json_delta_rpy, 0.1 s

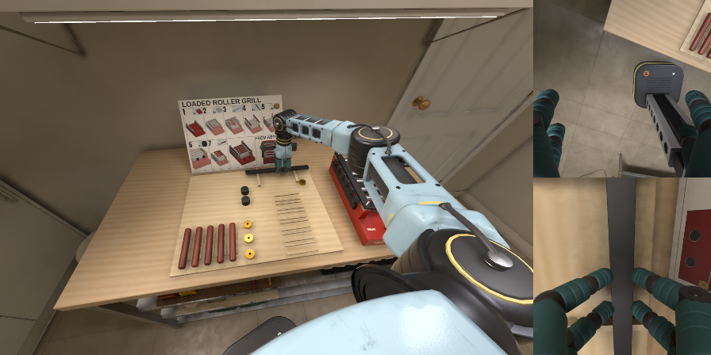R 592 -365 35, 0 0 -100, 93 -36 0, 15, tips 19 -16 130, 19 16 131, -19 16 131, -19 -16 131. L 350 339 387, 0 0 -100, 0 -100 0, 112, tips 19 66 131, 19 -66 131, -19 -66 131, -19 66 131. Base. Head -28 46. Camera 125 -38 560, 61 -33 -72, -48 -88 0

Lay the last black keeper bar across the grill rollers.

{"right": {"position": {"x": -4.2, "y": -3.3, "z": 16.2}, "rotation": {"roll": 0.0, "pitch": 0.1, "yaw": -1.0}, "grip": 0.01}}
